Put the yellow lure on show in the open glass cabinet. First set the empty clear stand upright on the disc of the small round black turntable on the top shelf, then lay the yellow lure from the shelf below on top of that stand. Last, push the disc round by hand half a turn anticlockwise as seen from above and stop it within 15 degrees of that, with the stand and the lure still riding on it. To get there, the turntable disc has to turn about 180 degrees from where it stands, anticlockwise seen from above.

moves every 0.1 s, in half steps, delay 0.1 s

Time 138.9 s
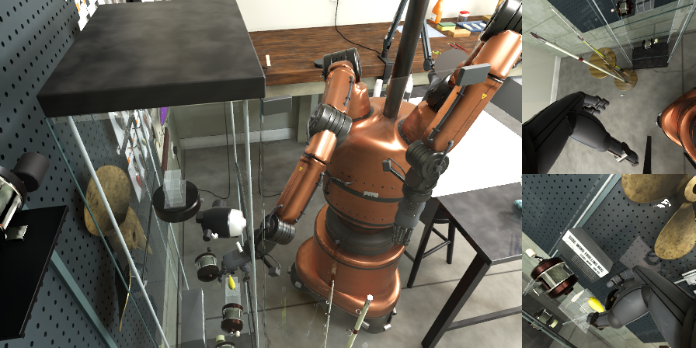C540 R477717390491599495401491491036t513506604i513572605m505536562r492534555e542625446 L588674405528586542541450576081t513510603i518411604m503411605r489410602e621555425

hold
R493510507500496500500t500503500i500496500
R486520512500492500500t500505500i500494500
R485528514500492500500
R490530510500494500500t500504500i500495500
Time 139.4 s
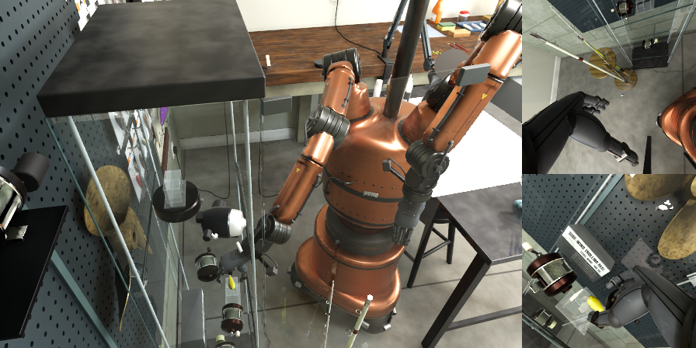C540 R475720392492599494401491487030t513509605i513568605m505536562r492534555e540627446 L588674405528586542541450576081t513510603i518411604m503411605r489410602e621555425

R496526505500496500500t500504500i500495500
R499520502i500495500
R500510500t500504500i500495500
Rt500504500i500496500
Rt500504500i500496500
